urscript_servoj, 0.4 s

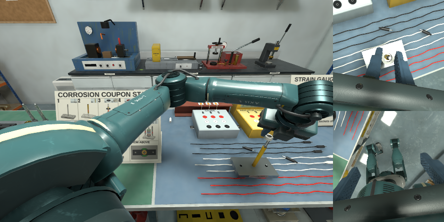R joints 132 29 -80 92 -49 116 -104, 335 -111 449, 0 0 -100, 0 -100 0, 110. L joints 91 15 -85 88 -119 94 84, 563 41 187, 48 13 -87, 25 -97 -1, 23. Torso joints 392. Base. Head 44 34. Camera 93 61 499, 60 57 -56, 69 -72 0
servoj([2.3007, 0.5129, -1.3951, 1.6087, -0.8475, 2.0159, -1.8153]) # right
rq_move(0) # right
servoj([1.5957, 0.2673, -1.4766, 1.5287, -2.0693, 1.6423, 1.4690]) # left
rq_move(203) # left
set_torso([0.392])
set_base([0.000, 0.000, 0.0000])
set_head([0.7664, 0.5949])

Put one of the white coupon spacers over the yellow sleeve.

servoj([1.5908, 0.2512, -1.4807, 1.5167, -2.0752, 1.6332, 1.4684]) # left
rq_move(222) # left
